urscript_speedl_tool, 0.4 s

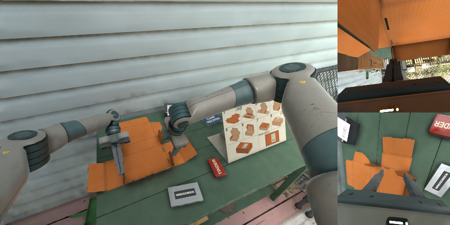R 9 546 454, -12 95 29, 36 31 -88, 73. L -204 577 342, 32 48 -82, 93 1 37, 2. Base. Camera 651, 0 60 80, 100 0 0

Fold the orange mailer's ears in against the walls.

speedl(in_tool([0.000, 0.002, 0.001, 0.00, 0.00, 0.00]), a=5) # right
rq_move(107) # right
speedl(in_tool([0.002, 0.000, -0.001, -0.01, 0.00, 0.01]), a=5) # left
rq_move(195) # left
set_base([0.000, 0.000, 0.000])
